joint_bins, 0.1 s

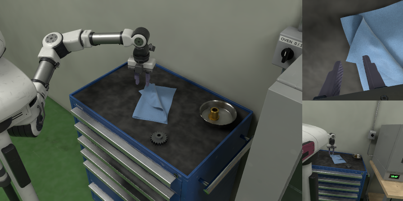R joints -39 108 82 94 71 96 97, 747 -100 69, 0 -1 -100, 42 -91 1, 36. Torso joints 602. Camera -46 -884 903, 56 52 -65, 67 -74 -1

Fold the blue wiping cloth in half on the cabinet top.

126 128 129 128 128 128 126 84 128
